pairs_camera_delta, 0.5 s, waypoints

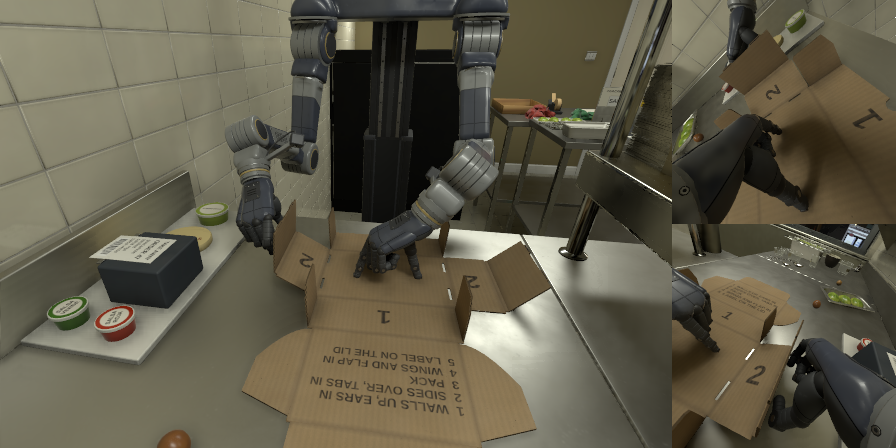R -103 44 680, 35 84 41, -9 46 -88, 30, tips 16 16 107, 16 78 108, 6 44 74, -10 40 66, -22 39 60. L 97 94 662, -1 89 46, 100 2 -3, 71, tips 15 12 123, 15 -103 125, 6 -44 75, -10 -40 66, -22 -39 59. Base. Camera 404, 0 -89 -46

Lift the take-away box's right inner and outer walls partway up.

R: position x=+48 y=-27 z=-23 rotation rx=+0.8 ry=-6.0 rz=+10.2 grip=+1 thumb thumb_x=+0 thumb_y=+0 thumb_z=+0 index index_x=+0 index_y=+0 index_z=+0 middle middle_x=+0 middle_y=+0 middle_z=+0 ring ring_x=+0 ring_y=+0 ring_z=+0 little little_x=+0 little_y=-1 little_z=+0 | L: position x=+3 y=+9 z=+5 rotation rx=+0.4 ry=+0.1 rz=-0.6 grip=-15 thumb thumb_x=-1 thumb_y=-15 thumb_z=+4 index index_x=-1 index_y=+12 index_z=+2 little little_x=+0 little_y=+0 little_z=+0 | base forward=+0 left=+0 turn_left=+0.0
